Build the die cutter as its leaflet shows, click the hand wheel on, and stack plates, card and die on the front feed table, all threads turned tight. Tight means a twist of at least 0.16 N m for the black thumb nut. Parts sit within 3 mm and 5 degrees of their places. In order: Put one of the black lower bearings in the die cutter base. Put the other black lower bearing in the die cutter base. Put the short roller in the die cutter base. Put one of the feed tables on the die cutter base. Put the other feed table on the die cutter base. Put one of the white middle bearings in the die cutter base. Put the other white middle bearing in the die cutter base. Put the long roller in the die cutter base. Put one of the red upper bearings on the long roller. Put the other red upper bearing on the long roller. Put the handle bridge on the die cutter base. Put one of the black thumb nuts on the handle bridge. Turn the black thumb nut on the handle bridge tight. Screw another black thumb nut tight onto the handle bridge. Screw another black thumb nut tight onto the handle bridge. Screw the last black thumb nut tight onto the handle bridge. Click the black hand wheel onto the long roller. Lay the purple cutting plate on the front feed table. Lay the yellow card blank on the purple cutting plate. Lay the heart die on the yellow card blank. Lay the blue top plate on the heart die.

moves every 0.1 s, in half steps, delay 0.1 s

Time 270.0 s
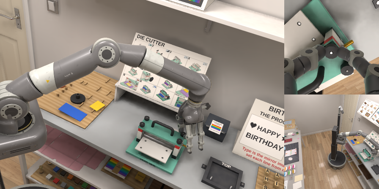C536 R581710477500600500540500408017t500478675i530600675m500519677r470600675e484617477

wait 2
Rt500524490i500499500m500463481
Rt500512496m500481493
Rt500499500i500501500m500499500
Rt500498500i500501500m500501500
Rt500497500m500502500
Rt500497500m500503500
hold
Rm500502499
Ri500510494m500503500r500510494
Rt500499500i500517489r500517489
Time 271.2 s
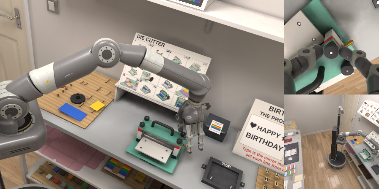C536 R581710477500600500539500408027t500473675i530601674m500524678r470601674e484617477

Ri500518488r500518487
R500488500i500515489r500513491
R499472501t500499500m500501500r500510492
R479456511501492499500t500496500i500506495m500504500r500507494
R453442524501478496500i500504496
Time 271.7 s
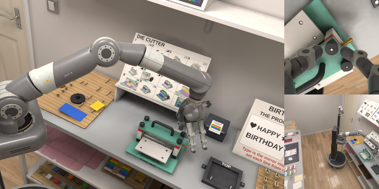C536 R579704478501600500541500409031t500472675i530621660m500526678r470622659e482613477

R432430537501468496500
R421428543501462496500i500502498
R415436546504460496500
R410442549504460496500
R405454551503460497500r500501500
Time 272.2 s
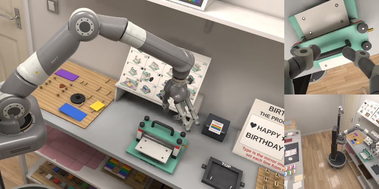C536 R557686490507600505570499429037t500469675i530625657m500529678r470624657e459588477

R401468555504460498500
R398484555506460497500
R398496555506460497500
R398504555504460498500
R400510557506460500500
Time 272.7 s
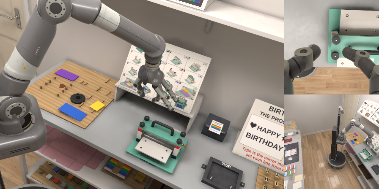C536 R530682506508599512592497461037t500469675i530625657m500529678r470625657e438574471

R398512555506462500500
R397512554506462500500
R398512555507462501500
R401512555507462501500
R400514557507462501500
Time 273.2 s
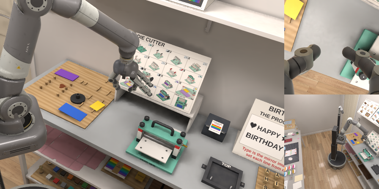C536 R501686523503598520600497498037t500469675i530625657m500529678r470625657e424569466

R401516555507462501500
R403526554507460501500
R407536552509460503500
R411548551507460504500
R415560546507460504500
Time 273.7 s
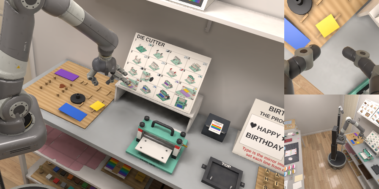C536 R472696539492596526592497540037t500469675i530625657m500529678r470625657e421569466

R422570545507460504500
R428578542507462504500
R432580540507464504500
R436580536507464504500
R449564528504472504500
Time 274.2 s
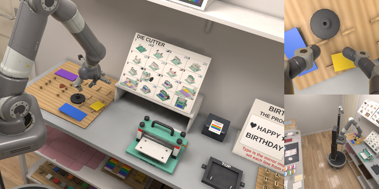C536 R454716550481595526574496568037t500469675i530625657m500529678r470625657e431574479

R465542519503482503500
R482522510504490501500
hold
hold
hold
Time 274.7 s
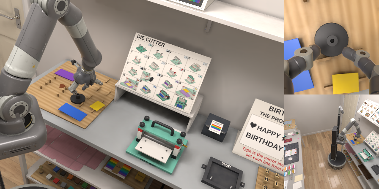C536 R449722553477594526567496574037t500469675i530625657m500529678r470625657e435577484

R500500500
hold
hold
R500502500
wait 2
R500502500
R497512503
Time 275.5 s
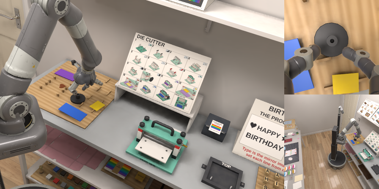C536 R449722553477594526567496574037t500469675i530625657m500529678r470625657e435578484

R495524509
R492538512499498501500
R489544512
R490536510
R493522507501500499500t500503500m500496500
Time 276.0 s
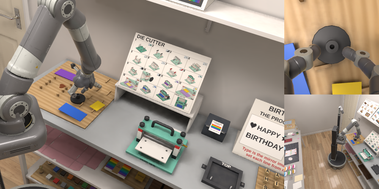C536 R447731555476594525567497575037t500469675i530625657m500529678r470625657e441583490

R497510503t500511500m500488500
R500504500
R500502500t500504501m500498500
Rt500504499i500498502m500493497r500498502
Rt500509496i500493506m500483493r500494505
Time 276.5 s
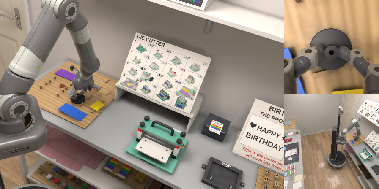C536 R446733556477594525567496575021t500477676i530625657m500521678r470625657e441584491

Rt500516493m500474488r500493506
R500498500t500517493i500492506m500473488r500493506
R504484496t500515494i500492506m500477490r500492506
R511468488500502500500t500509497i500492506m500486495r500492506
R529448472500506500500t500506498i500492505m500489497r500492506
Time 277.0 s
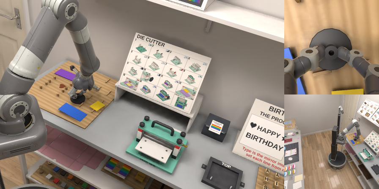C536 R447731556477594525567496574016t500478675i530614665m500518677r470615665e440582489

R547434456500510500500i500492505r500492505
R556426449500512500500t500509497i500492505m500486495
R558424444500512500500t500511496i500492505m500483493r500497502
R558426442499512501500t500513496i500492504m500480492r500495502
R556432435499512501500t500514494m500477490r500495503
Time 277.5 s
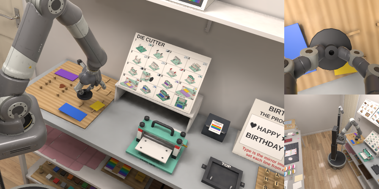C536 R460712543480594528574496567017t500478675i530602673m500518677r470606671e430572472

R553440426499512501500t500516494i500496502m500475489r500497502
R550450418499512501500t500517493i500496502m500474488r500496502
R547460409499512501500r500498501
R544468404497510500500r500499500
R539476400499510499500r500499500
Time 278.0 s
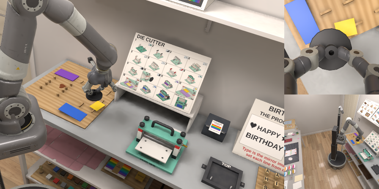C536 R474697520483594531582496558016t500478675i530595676m500518677r470600675e421567459

R538482398500512500500
R542484400499512501500r500497501
R551486402499512501500r500496501
R562490410497512500500
R572492417497512500500
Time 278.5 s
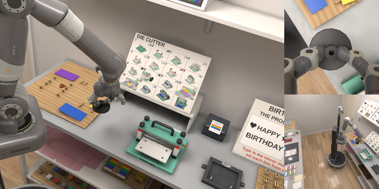C536 R486693492487594533588495548016t500478675i530595676m500518677r470596676e420567453

R583496427499512501500
R590496436499512501500
R595498446497512500500
R599500453499512499500
R599500456500512497500e571528509
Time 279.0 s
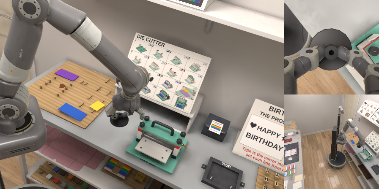C536 R510691474490594533593497538016t500478675i530595677m500518677r470595676e438572454

R600500455500512497500
R599500456499512499500
R599500456500514500500
R599506456501514499500
R596516456500514497500
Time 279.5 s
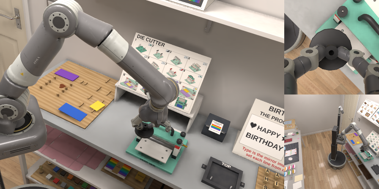C536 R541692460494594534597497525016t500478675i530595677m500518677r470595676e459583453

R588538462500514497500
R574562468500516497500
R550582479500516497500
R528588488500514497500
R513572495500510497500
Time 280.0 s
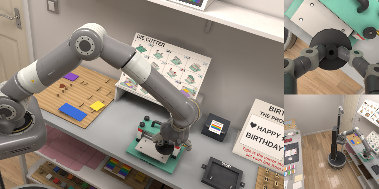C536 R558708452498594534599497513016t500478675i530595677m500518677r470595676e476598451

R503548500500506497500
R499522501
hold
hold
hold
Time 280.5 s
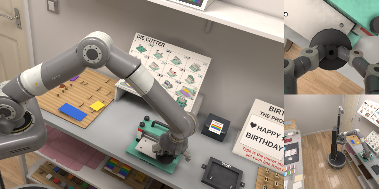C536 R559717451500594534599496509016t500478675i530595677m500518677r470595676e478600450

hold
R499498501
hold
R497500500
hold
hold
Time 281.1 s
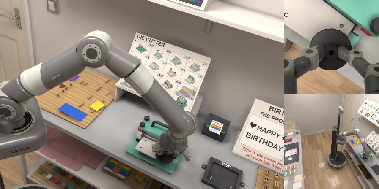C536 R559717452500594534599496509016t500478675i530595677m500518677r470595676e477600450

hold
R501510501499502499500t500520491m500469485
R503520500t500521491m500468484
R501520499497500500500t500522491m500467484r500500501
R501514499t500517494m500475489
Rt500506498m500491497r500499500
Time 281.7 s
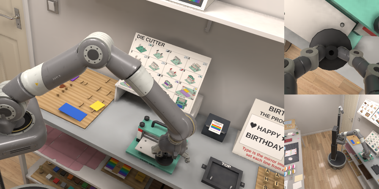C536 R559720452501594533600496509016t500479675i530595677m500518677r470595676e479601451

Rt500499500m500501500r500499500
R500500500t500498500m500502500
Rt500497500m500503500
Rt500496500m500503500
Rt500494500i500515492m500506500r500515492
Rt500493500i500520488r500520489
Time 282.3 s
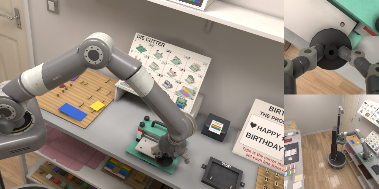C536 R559721452501594533600496509024t500475675i530595676m500522678r470595676e479601451

Rt500493500i500521487r500520488
Rt500494501i500516489r500517488
R500500500503500500500t500490501i500511491m500506500r500512491
R500502497517500502500t500481500i500507494m500514500
R500504494531500505500t500471499m500521500r500504497
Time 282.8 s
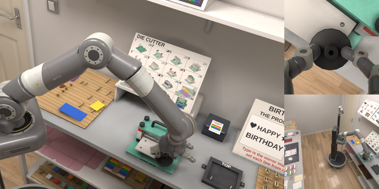C536 R559721452500593538600496509045t500463676i530622659m500531678r470623658e480602448

R500506492538498506500t500466498m500526500
R501504496541498506500t500480499i500501499m500521500
R500502497541500506500t500493500
R500502494543500504500t500502501
R501504493543500504500
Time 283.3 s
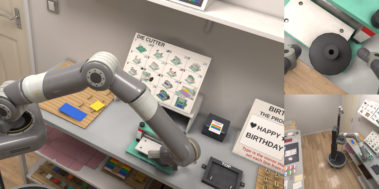C536 R559721451496575566600498509099t500436675i530624657m500558678r470625657e485614430

R501504496541500506500e521568443
R500506497541500506500
R500506497541500506500t500501500
R500506494543500507500
R500506497538500506500
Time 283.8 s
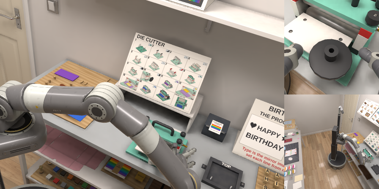C536 R559722450493545589600499509097t500439676i530624657m500559678r470624657e490635414

R499516499524500504500
R499524501
R500526503
R500524500t500504500m500496500
R497516500t500512500m500488500
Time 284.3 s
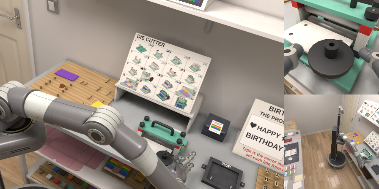C536 R559727450492531595600500509096t500439676i530624657m500558678r470624657e491646410

Rm500488500
R500500500t500509500m500495500
Rt500499500m500499500
Rt500508499i500497503m500485498r500498502
Rt500517498i500493506m500469495r500495505
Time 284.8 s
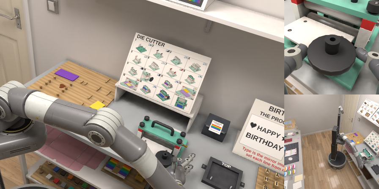C536 R559728450492531595600500509081t500447676i530624657m500551678r470624657e491646410

Rt500525496i500493506m500461491r500491508
R500498500i500492506r500491507
R500486500497498500500t500527496i500492506m500463491r500492506
R503472500491496497500t500525496i500492506m500465492r500492506
R518466495476488494500t500524497i500492505m500466493r500492505
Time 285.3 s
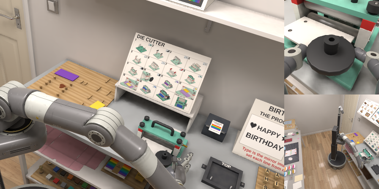C536 R559726450491533594600500510077t500448676i530614666m500548678r470613666e491643411

R536466490460478487500t500523497i500492505m500467493r500492505
R549474489451472482500t500522497i500492505m500468493r500496503
R552486486447470478500i500492505m500469494r500495503
R556492487448468473500i500493504r500496502
R559494490450468469500t500521497i500496502r500501499
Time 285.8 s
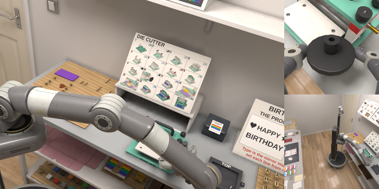C536 R570721446480569569594494534077t500448676i530602674m500548678r470604673e495640425

R558496500452470466500
R556494511456470462500i500498501
R552494524458470457500
R548494534460470455500e476412581
R539494543465472453500e467408584
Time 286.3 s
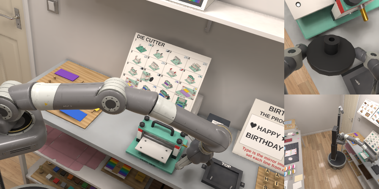C536 R586720448495595529576485564077t500447676i530598675m500548678r470603674e494628443

R534496546469474454500
R527496542473474456500
R521498536477474454500
R518500531483480462500
R515502525489488476500
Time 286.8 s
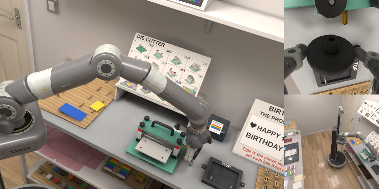C536 R595720458530595507549478584077t500447676i530598676m500548678r470603674e485610457

R512504519494494489500
R505504510498498496500
hold
hold
hold
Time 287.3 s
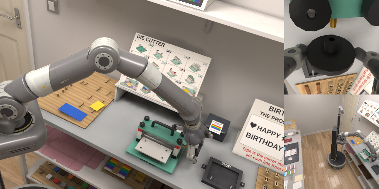C536 R597720461538593505544477587077t500447676i530598676m500548678r470603674e484609459

R499500501
R494500503
R490498505
R489498506
R489498506
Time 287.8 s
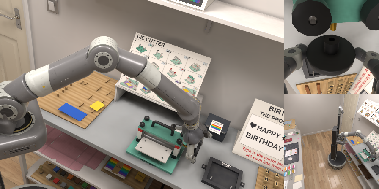C536 R595720462538593505544477587077t500447676i530598676m500548678r470603674e483608459

R489500506
R489500506499500499500
R490500505
R490498505
R492498503
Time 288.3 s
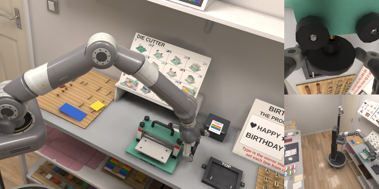C536 R593721464538592505544477587077t500447676i530597676m500548678r470603674e481606461

R492498503
R490500505
R490500505
R490500505
R490498505
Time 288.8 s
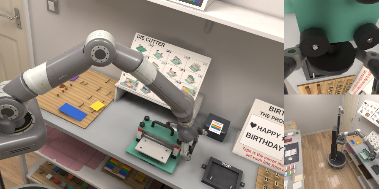C536 R590720465538592505544477587077t500447676i530597676m500548678r470603674e480604461

R490498505
R490500505
R492500506
R490498505
R490498505
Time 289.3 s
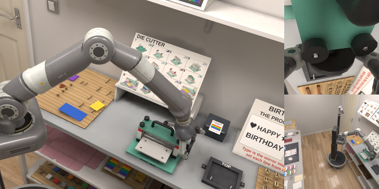C536 R588720466538592505544477587077t500447676i530597676m500548678r470603674e478602462

R492500503
R490500505
R489500506
R489500506
R500498500
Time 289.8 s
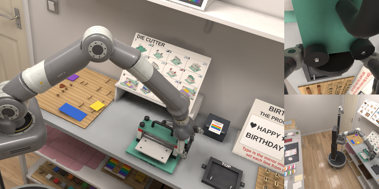C536 R586720467539592505544477587077t500448676i530597676m500548678r470603674e477601462

hold
hold
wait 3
R501500499
R506500497
R508500497
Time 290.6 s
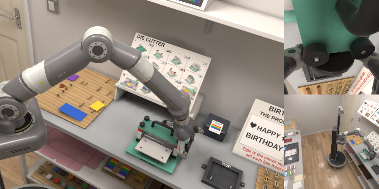C536 R587720467538592505544477587077t500448676i530597676m500548678r470603674e478602462

R510500495
hold
R504500498
hold
hold
R499500501
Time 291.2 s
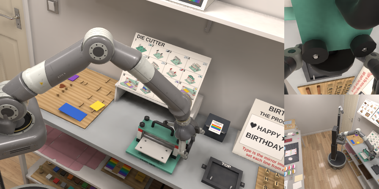C536 R588720466538592505544477587077t500447676i530597676m500548678r470603674e479603462

R494500503t500516498m500477496r500504497
R494500503t500505500m500492500r500502499
Rt500499500m500501500r500501500
Rt500498500m500502500
Rt500497500m500503500
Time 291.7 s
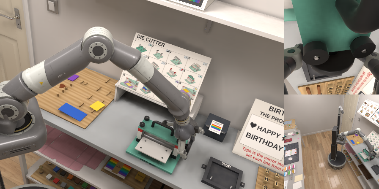C536 R587720466538592505544477587081t500446676i530597676m500550678r470603674e478602462

Rt500496500m500503500r500499500
Rt500491500i500513492m500509500r500511493
Rt500493500i500516490m500508500r500514491
Rt500496500i500516490r500513491
Ri500515489m500502500r500508494
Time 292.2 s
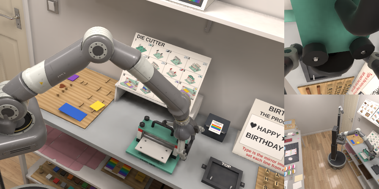C536 R587720467538592505544477587097t500438676i530611667m500559678r470614666e478602462

R499498499i500512491r500508493
R494488497i500509493r500508493
R490472499i500505496r500505496
R487452499
R487442499r500505496
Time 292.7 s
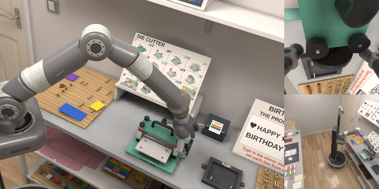C536 R585714466538592505544477587097t500439676i530624658m500559678r470622659e475598462

R491452497500500503500
R496470499
R501486501
Rr500502498
R500500500
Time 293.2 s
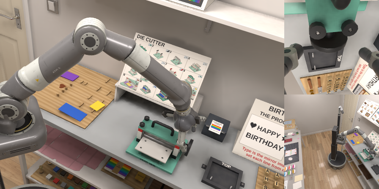C536 R584707466537593505544478587097t500439676i530624657m500559678r470623659e472595461

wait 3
Rt500498500m500502500
Rt500491503m500509502
Rt500479503m500520502
Rt500476501m500523500
Rt500479499m500522498
Rt500488498
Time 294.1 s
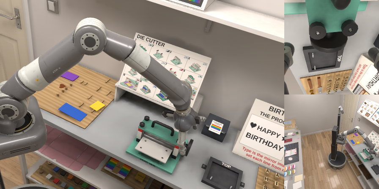C536 R584707466537593505544478587145t500415678i530624657m500584679r470623659e472595461

Rt500491498
Rt500496499
Rt500498499
R495498506t500508499m500491500r500502498
R482494516499500501500t500512499m500488500
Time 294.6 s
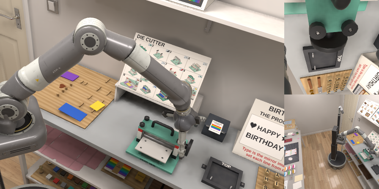C536 R584707467537593505544478587152t500410677i530624657m500589678r470623659e471594462

R460488534500500503500t500510499m500489500
R437480556499500504500t500509499m500489499
R421476569499500504500t500508500m500489500
R413476575500500506500t500507500m500489500
R410478572499500507500t500507500m500488500
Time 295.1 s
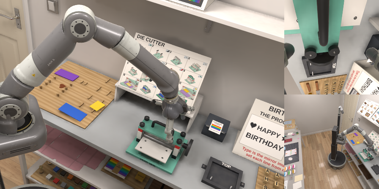C536 R566702482534594505545479587121t500425676i530624657m500569678r470622659e458585468

R407478569497500509500t500507500m500488500
R403482568499498507500t500507500m500488500
R399486564499498507500t500508499m500488500
R397490554497500509500t500508500m500488500
R393494550499500507500t500509500m500488495
